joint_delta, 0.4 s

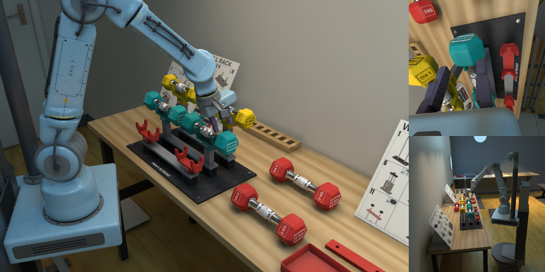R joints 7 12 11 122 -12 37 -117, 488 21 234, 25 3 -97, -89 -39 -24, 41. Torso joints 512. Base. Camera 234 -951 745, 19 86 -47, 97 -23 -2

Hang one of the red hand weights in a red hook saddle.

R634580497403531555300500 B500500500
